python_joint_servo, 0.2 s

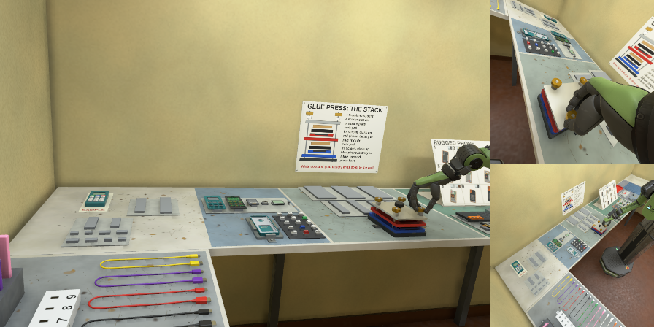R joints -37 24 127 -54 39, 297 -250 90, 4 7 -100, 96 -29 2, 17, tips 15 29 124, 22 59 125, 4 65 126, -12 57 122. Torso joints 825. Base. Camera 533 1052 478, 28 -93 -23, -95 -30 7
arm.servo_j([-0.639, 0.417, 2.210, -0.937, 0.682])
arm.gripper.move(0.017)
arm.move_thumb(0.015, 0.029, 0.124)
arm.move_index(0.022, 0.059, 0.125)
arm.move_middle(0.004, 0.065, 0.126)
arm.move_ring(-0.012, 0.057, 0.122)
torso.move(0.825)
base.move(0.000, 0.000, 0.000)

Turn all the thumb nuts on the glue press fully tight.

arm.servo_j([-0.640, 0.431, 2.211, -0.939, 0.698])
arm.gripper.move(0.002)
arm.move_thumb(0.024, 0.064, 0.108)
arm.move_index(0.020, 0.040, 0.116)
arm.move_middle(0.005, 0.051, 0.120)
